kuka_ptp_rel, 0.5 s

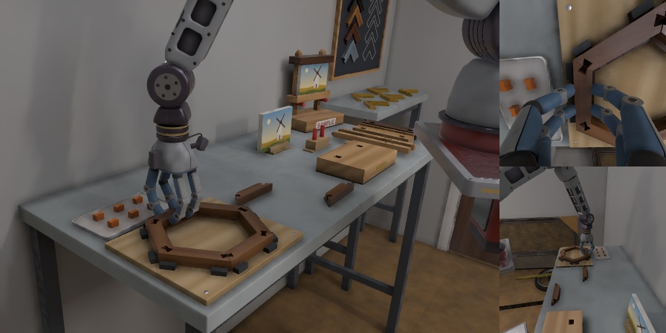R joints -6 57 98 0 25 -145, 761 63 857, 0 0 -100, -87 49 0, 21, tips 18 -17 146, 18 19 146, -18 18 146, -18 -18 146. Torso joints 553. Base. Camera 527 835 1252, 11 -93 -35, -99 -13 5

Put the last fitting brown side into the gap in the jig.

PTP_REL {A1 -0.02, A2 -0.11, A3 0.05, A4 -0.01, A5 0.06, A6 0.03}
GRIP(29.2)
SET_thumb({thumb_x 0.0, thumb_y -16.6, thumb_z 5.5})
SET_index({index_x 0.0, index_y 22.6, index_z 7.9})
SET_middle({middle_x 0.0, middle_y 23.5, middle_z 8.7})
SET_ring({ring_x 0.0, ring_y -22.2, ring_z 7.5})
